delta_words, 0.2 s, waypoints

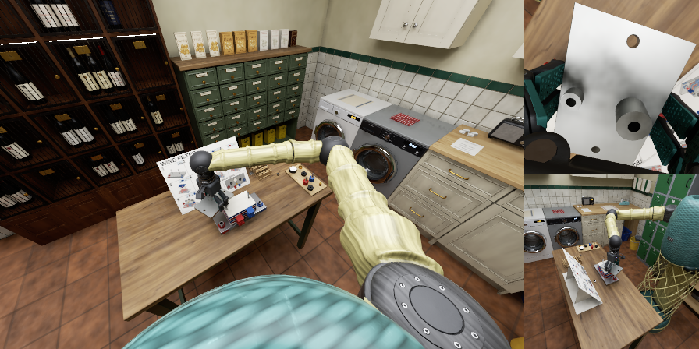R -215 638 476, -1 100 1, -85 -1 53, 100. Base. Camera 812, 0 70 71, 100 0 0

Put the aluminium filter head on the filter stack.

R right 50 down 8 away 26 cw 13 close 8 B500500500
